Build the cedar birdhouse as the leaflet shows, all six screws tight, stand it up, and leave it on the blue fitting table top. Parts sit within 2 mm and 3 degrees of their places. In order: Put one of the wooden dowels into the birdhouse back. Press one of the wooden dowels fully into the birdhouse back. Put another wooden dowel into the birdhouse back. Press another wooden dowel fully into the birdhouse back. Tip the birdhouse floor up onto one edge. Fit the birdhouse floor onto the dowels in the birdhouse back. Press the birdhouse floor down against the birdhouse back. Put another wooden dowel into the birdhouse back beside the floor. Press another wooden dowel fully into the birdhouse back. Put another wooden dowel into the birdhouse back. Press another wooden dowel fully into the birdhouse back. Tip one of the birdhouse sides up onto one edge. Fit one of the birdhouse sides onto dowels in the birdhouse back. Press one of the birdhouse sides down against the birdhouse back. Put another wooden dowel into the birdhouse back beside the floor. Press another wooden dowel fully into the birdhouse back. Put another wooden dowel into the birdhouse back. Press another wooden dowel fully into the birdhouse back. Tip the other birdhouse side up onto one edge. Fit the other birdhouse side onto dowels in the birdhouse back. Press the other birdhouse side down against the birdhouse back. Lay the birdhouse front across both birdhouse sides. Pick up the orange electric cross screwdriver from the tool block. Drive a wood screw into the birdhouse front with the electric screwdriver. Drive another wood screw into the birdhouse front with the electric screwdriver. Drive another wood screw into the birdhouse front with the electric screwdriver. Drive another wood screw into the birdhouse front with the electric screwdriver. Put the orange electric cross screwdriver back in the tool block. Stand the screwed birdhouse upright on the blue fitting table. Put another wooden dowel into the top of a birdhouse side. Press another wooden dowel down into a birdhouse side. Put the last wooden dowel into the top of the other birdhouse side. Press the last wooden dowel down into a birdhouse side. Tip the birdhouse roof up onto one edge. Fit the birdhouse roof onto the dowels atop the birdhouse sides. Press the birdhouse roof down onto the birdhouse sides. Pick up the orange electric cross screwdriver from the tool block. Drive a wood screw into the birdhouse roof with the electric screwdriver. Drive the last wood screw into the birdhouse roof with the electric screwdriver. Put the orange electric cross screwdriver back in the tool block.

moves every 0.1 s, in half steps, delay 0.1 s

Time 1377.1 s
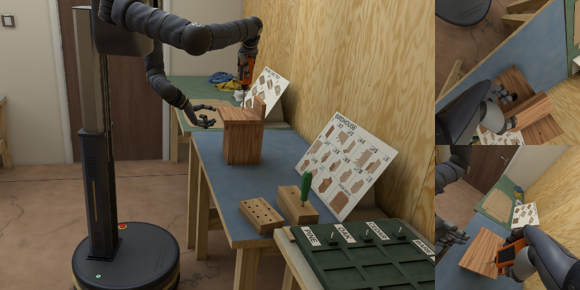C523 R533584621503600501496499600034t498521622i522566624m505573625r487576622l472588610e488541533 L506632631598501517501400500034t515478624i524429625m506429625r490459565l478460558e437607694

R500498498500502500500 Lr500501501
R504504486500508500500
R513512472500518498500
R521520456500528498500e477498467
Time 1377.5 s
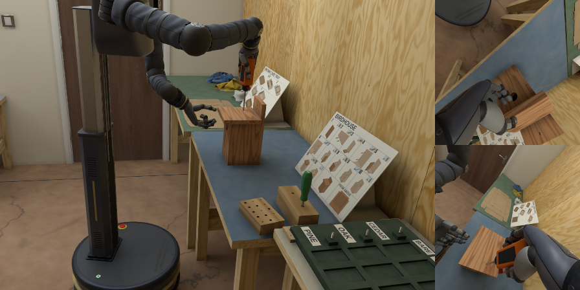C523 R534585619503600501500499600033t496520622i522564624m505573625r488577622l472588610e488541532 L506632631598501517501400500034t515478624i524429625m506429625r490460566l478460559e437607694

R527526445500534500500
R531528437500538500500
R531528437500538500500
R531528439500538498500
